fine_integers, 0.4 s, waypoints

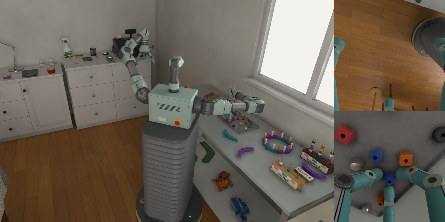R 466 -335 20, 0 0 -100, -76 65 0, 26, tips 0 -21 146, 19 10 146, -18 10 146. L 498 415 398, 0 0 -100, 0 -100 0, 142, tips 0 82 147, 71 -41 147, -71 -41 147. Base. Camera -1323 -428 1044, 82 29 -49, 34 -94 2
46641,-33532,1956,13144,-28522,-26,2597,0,-2063,14610,1852,1033,14632,-1843,1034,14625,49794,41499,39833,31407,-2,-30,14210,0,8197,14659,7108,-4104,14653,-7108,-4104,14653,0,0,0

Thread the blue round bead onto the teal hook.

46639,-33532,1965,13146,-28519,-25,120,0,-1340,14612,1176,687,14642,-1170,690,14634,49788,41503,39833,31415,-1,-30,14210,0,8201,14657,7109,-4105,14653,-7109,-4104,14653,-14,-3,1
